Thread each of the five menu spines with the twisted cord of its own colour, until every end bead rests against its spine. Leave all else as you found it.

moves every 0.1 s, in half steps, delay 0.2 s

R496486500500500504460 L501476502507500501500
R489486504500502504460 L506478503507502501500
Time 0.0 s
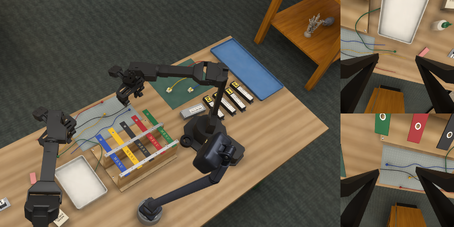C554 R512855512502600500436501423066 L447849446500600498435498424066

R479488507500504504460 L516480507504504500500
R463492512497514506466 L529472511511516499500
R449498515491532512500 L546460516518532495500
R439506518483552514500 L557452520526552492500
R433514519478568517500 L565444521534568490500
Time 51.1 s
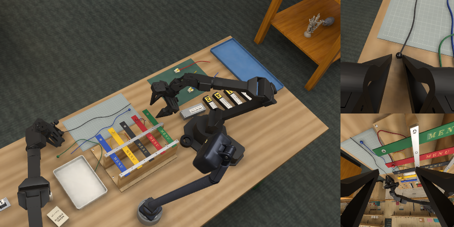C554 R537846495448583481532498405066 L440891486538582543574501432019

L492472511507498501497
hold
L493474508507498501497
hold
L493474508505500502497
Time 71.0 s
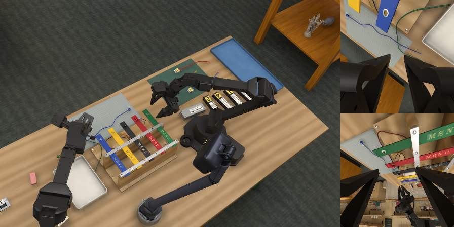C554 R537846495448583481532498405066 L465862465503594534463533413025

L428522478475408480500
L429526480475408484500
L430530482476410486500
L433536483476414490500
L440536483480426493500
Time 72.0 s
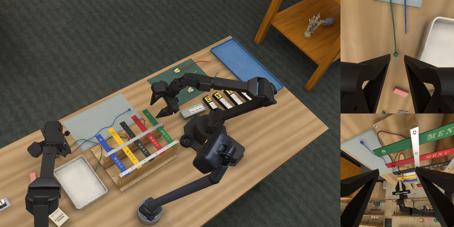C554 R537846495448583481532498405066 L442880456501600500568499426025

hold
hold
L492494511
L488506516
L485514518
L481514520505498502500
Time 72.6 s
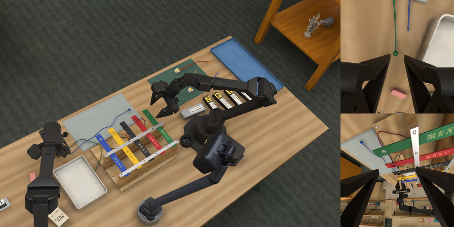C554 R537846495448583481532498405066 L441882455502600498570497429025

L483508519
L485502518
L487494519
L488488516507500501497
hold
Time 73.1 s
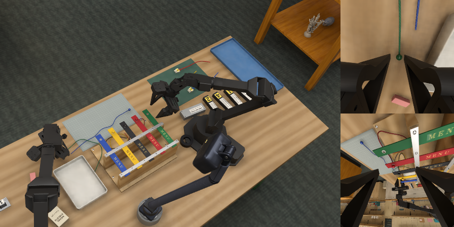C554 R537846495448583481532498405066 L439888456502600497571497430025

L491480512507500501497
hold
L492480511505500502497
hold
L492480511505500502497
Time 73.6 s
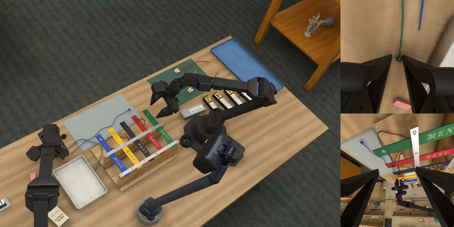C554 R537846495448583481532498405066 L439889457502600498571497430019

hold
L494478510507498501497
hold
L494478510507498501497
hold
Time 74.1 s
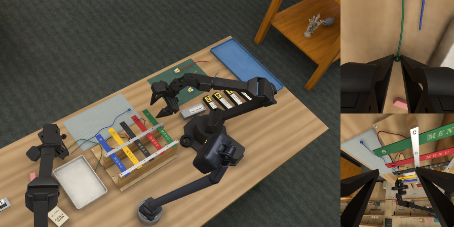C554 R537846495448583481532498405066 L439890457502600497571497430011

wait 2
L492472511504498500500
L491460517505502502500
L490430526513520502500
L488402536521546504500
L494388547527576508500
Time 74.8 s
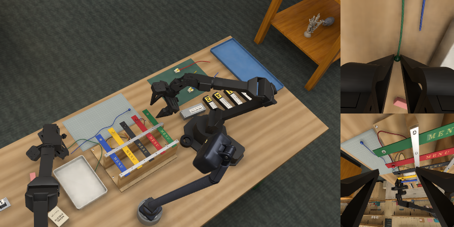C554 R537846495448583481532498405066 L439889457502600498571497430011

L499380556531598510500
L505392562532610512500
L512410562531616515500
L519426563530618520500
L525438564529618523500
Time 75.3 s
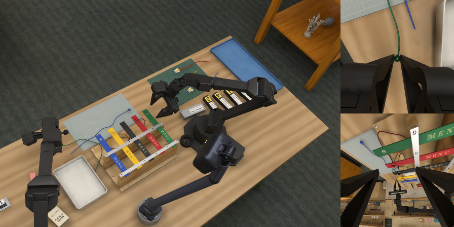C554 R537846495448583481532498405066 L438879464500600507527506404011

L527450565529618527500
L528454567528616530500
L530460566529612532500
L532464565529610534500
L534472564529610539500
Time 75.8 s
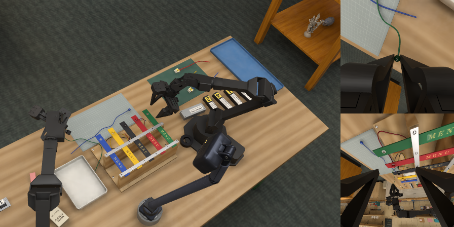C554 R537846495448583481532498405066 L441871474499597523445518418011

L535480563528610542500
L539494561528610546500
L541504557526610547500
L544516553526606550500
L543522547524602551500
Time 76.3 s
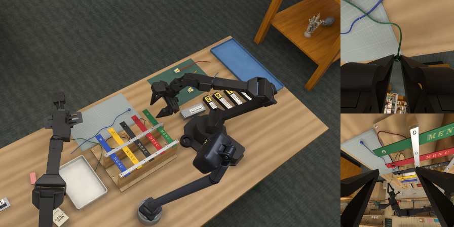C554 R537846495448583481532498405066 L446871485498592538401505485011

L541516544525596553500
L537510537527588552500
L531530526521570541500
L527558515514550529500
L519552510510528517500
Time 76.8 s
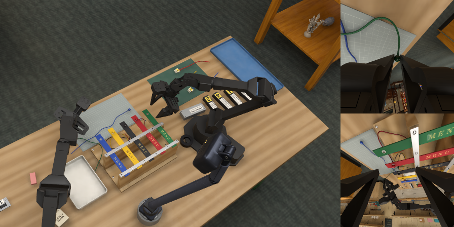C554 R537846495448583481532498405066 L453878494500585552420469551011

L514542504505514509500
L511516503
L509494504505504502514
hold
hold
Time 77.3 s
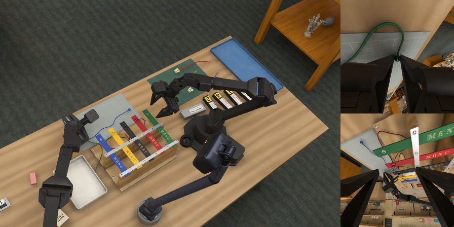C554 R537846495448583481532498405066 L456890495500583556438457565011

hold
hold
hold
R482484501501500506497 L513456507504502500500
R466480501 L511420515509500500500
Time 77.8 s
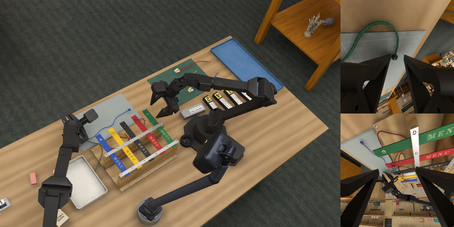C554 R537846495448583481532498405066 L455889496500582558438454564024

R441482501496510505497 L515388514511498499500
R421484499487520501500 L517358514514496497540
R405492498475538496497 L525330507514490492540
R398496498463552491500 L534306499515486487538
R395500497456564488497 L547296490514482480500
